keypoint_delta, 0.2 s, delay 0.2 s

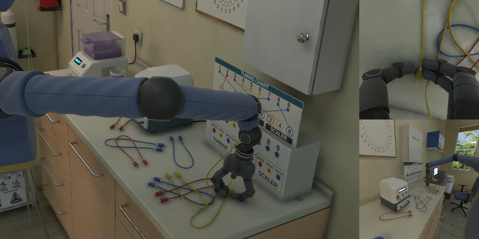R 230 1003 1469, -16 98 8, -89 -18 42, 16, tips 0 -20 158, 15 19 160, -15 19 160. Base. Camera 1909, 2 44 90, 100 -5 0

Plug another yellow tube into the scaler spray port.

R499501500497499501505501498t500505500i500496500m500498500 B500500500
